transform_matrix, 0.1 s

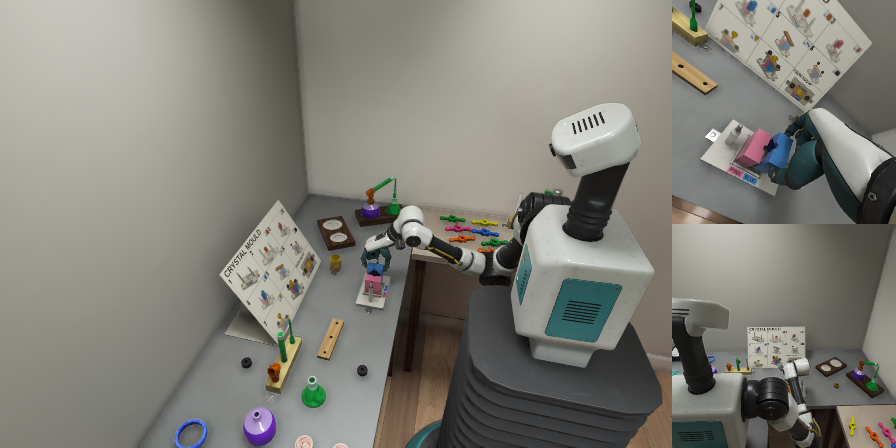R 444 -306 103, 0 2 -100, 100 -1 0, 32, tips 15 14 124, 15 77 125, 6 45 62, -10 43 56, -22 42 51. Base. Camera 287 700 974, 23 -79 -56, -97 -26 -3
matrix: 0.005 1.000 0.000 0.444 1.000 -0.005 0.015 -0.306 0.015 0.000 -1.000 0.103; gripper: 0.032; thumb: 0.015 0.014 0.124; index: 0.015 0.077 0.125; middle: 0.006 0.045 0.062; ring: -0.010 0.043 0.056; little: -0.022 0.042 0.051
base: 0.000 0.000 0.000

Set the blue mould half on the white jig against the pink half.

matrix: 0.006 1.000 0.008 0.444 1.000 -0.006 0.016 -0.305 0.016 0.008 -1.000 0.085; gripper: 0.016; thumb: 0.016 0.030 0.122; index: 0.016 0.063 0.123; middle: 0.006 0.045 0.063; ring: -0.010 0.044 0.055
